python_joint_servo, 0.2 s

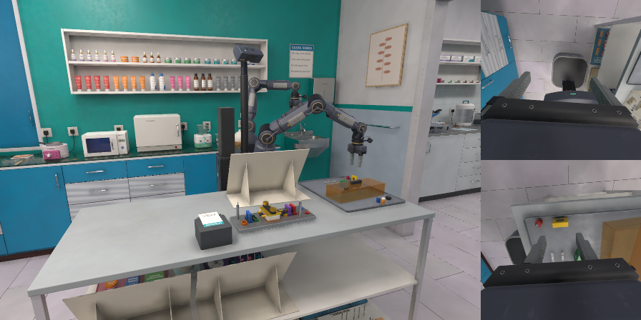R joints 21 47 5 66 -26 63 -10, 566 -399 121, -1 0 -100, 6 -100 0, 54. L joints -19 14 4 87 -19 87 26, 419 152 385, 0 0 -100, 0 -100 0, 110. Torso joints 575. Base. Camera -527 -1747 537, 25 94 -23, 97 -26 -1
right.servo_j([0.371, 0.824, 0.084, 1.159, -0.450, 1.095, -0.183])
right.gripper.move(0.054)
left.servo_j([-0.340, 0.242, 0.073, 1.524, -0.338, 1.524, 0.453])
left.gripper.move(0.110)
torso.move(0.575)
base.move(0.000, 0.000, 0.000)

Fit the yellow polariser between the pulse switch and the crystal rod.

right.servo_j([0.382, 0.890, 0.071, 1.160, -0.459, 1.019, -0.174])
